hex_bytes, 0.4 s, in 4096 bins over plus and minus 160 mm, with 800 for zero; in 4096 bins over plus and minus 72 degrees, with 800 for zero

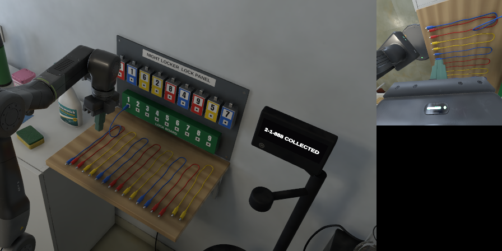R -193 812 910, -10 99 -11, 58 15 80, 0. Base. Camera 1858, 8 65 76, 99 -12 0

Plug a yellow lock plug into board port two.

8887A396B924878378FF8800800800
